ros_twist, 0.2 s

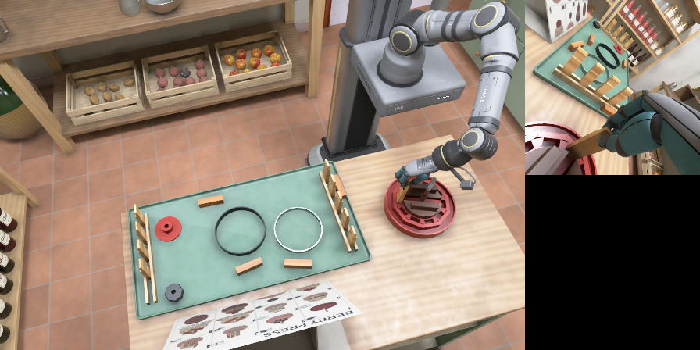R 480 -167 139, -4 -3 -100, -34 -94 4, 3, tips 13 34 104, 18 50 106, 3 50 106. Base. Camera 938 -639 1128, -51 8 -85, 25 97 -5

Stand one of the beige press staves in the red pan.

twist: {linear: {x: 0.001, y: 0.002, z: -0.038}, angular: {x: 0.00, y: 0.00, z: 0.00}}
gripper: {position: 0.000}
thumb: {thumb_x: 0.000, thumb_y: 0.000, thumb_z: 0.000}
index: {index_x: 0.000, index_y: 0.000, index_z: 0.000}
middle: {middle_x: 0.000, middle_y: 0.000, middle_z: 0.000}
cmd_vel: {linear: {x: 0.000, y: 0.000}, angular: {z: 0.00}}
